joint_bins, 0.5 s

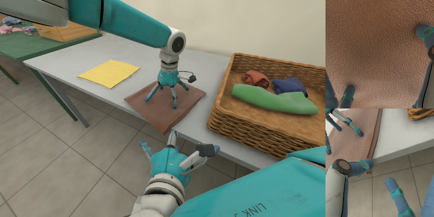R joints 47 0 -107 96 -13 -111 -75, 307 15 56, 88 -4 -47, -47 -19 -86, 27, tips 0 -21 123, 96 0 109, 0 20 123, -95 0 110. L joints 70 9 -88 37 85 -66 79, 538 83 19, 1 2 -100, -82 -58 -2, 120, tips 0 67 123, 96 0 108, 0 -67 123, -93 0 111. Torso joints 526. Base. Head 13 46. Camera 155 18 341, 68 15 -72, 22 -98 0

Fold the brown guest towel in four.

128 128 128 128 128 128 128 56 128 128 128 128 128 128 128 128 128 128 128 128 127 131 127 139 125 128 144 243 128 129 129 128 128 128 128 128 128 128 128 128 128 128 128 128 128 128
